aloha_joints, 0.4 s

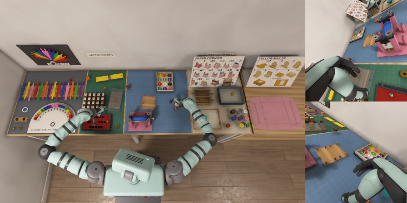R joints 68 71 -62 83 122 -60 26, 579 -271 114, -25 35 -90, 94 31 -14, 53, tips 13 6 104, 20 72 105, 5 72 105. L joints 82 93 -71 116 112 -54 17, 489 268 199, 0 1 -100, -77 64 0, 38, tips 13 -14 104, 20 -64 105, 5 -64 105. Torso joints 219. Base. Camera 103 -98 1420, 37 -1 -93, -1 -100 0
[1.429, 1.623, -1.237, 2.032, 1.960, -0.940, 0.302, 0.47, 0.013, -0.014, 0.104, 0.020, -0.064, 0.105, 0.005, -0.064, 0.105, 1.187, 1.241, -1.075, 1.449, 2.134, -1.040, 0.457, 0.66, 0.013, 0.006, 0.104, 0.020, 0.072, 0.105, 0.005, 0.072, 0.105, 0.219, 0.000, 0.000, 0.000]

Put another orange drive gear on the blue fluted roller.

[1.429, 1.623, -1.237, 2.032, 1.960, -0.939, 0.302, 0.47, 0.013, -0.014, 0.104, 0.020, -0.064, 0.105, 0.005, -0.064, 0.105, 1.237, 1.198, -1.081, 1.367, 1.995, -1.099, 0.285, 0.67, 0.013, 0.006, 0.104, 0.020, 0.072, 0.105, 0.005, 0.072, 0.105, 0.219, 0.000, 0.000, 0.000]
